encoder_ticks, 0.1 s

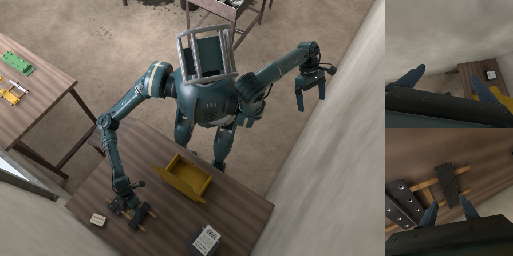R joints 58 37 -69 82 62 -60 60, 589 -166 861, 37 26 -89, 25 90 36, 52. L joints 156 -8 31 126 44 92 -97, 5 437 1291, 48 43 -76, 78 -60 16, 110. Torso joints 426. Base. Camera 678 202 2227, -40 -17 -90, -34 94 -2
2712,2470,1261,2980,2756,1362,2733,52,3823,1952,2405,3484,2545,3099,947,110,426,0,0,2048

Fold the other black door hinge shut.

2750,2476,1231,3004,2712,1259,2766,52,3823,1951,2404,3484,2544,3099,947,110,426,0,0,2048
